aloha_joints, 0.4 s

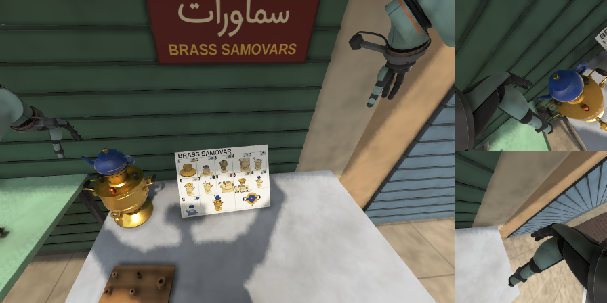R joints 124 80 -104 83 -137 114 -138, 519 -439 577, 0 0 -100, 50 -87 0, 81, tips 13 -10 103, 18 89 104, 3 90 105. L joints 56 55 -10 74 82 -105 45, 608 415 424, 1 0 -100, -100 -7 -1, 81, tips 12 9 103, 20 -86 105, 6 -88 105. Torso joints 318. Base. Camera 111 -9 743, 80 -9 -60, -10 -99 1
[0.980, 0.951, -0.177, 1.294, 1.432, -1.825, 0.788, 1.00, 0.012, 0.009, 0.103, 0.020, -0.086, 0.105, 0.006, -0.088, 0.105, 2.172, 1.404, -1.818, 1.443, -2.384, 1.998, -2.412, 1.00, 0.013, -0.010, 0.103, 0.018, 0.089, 0.104, 0.003, 0.090, 0.105, 0.318, 0.000, 0.000, 0.000]

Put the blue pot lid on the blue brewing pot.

[0.846, 1.073, -0.083, 1.396, 1.554, -1.855, 0.773, 1.00, 0.013, 0.010, 0.103, 0.020, -0.089, 0.104, 0.006, -0.089, 0.105, 2.169, 1.401, -1.818, 1.438, -2.383, 1.995, -2.412, 1.00, 0.013, -0.010, 0.103, 0.018, 0.089, 0.104, 0.003, 0.090, 0.105, 0.318, 0.000, 0.000, 0.000]
